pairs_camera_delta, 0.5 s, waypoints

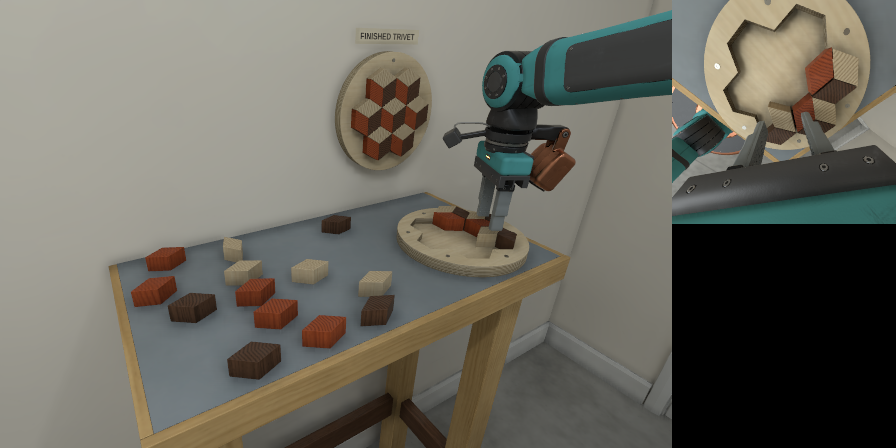R 270 -14 687, -2 90 44, -3 -44 90, 48. Camera 342, 2 -90 -44

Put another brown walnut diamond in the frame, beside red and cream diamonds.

position x=-201 y=-26 z=+25 rotation rx=+0.1 ry=+4.3 rz=+14.2 grip=+13
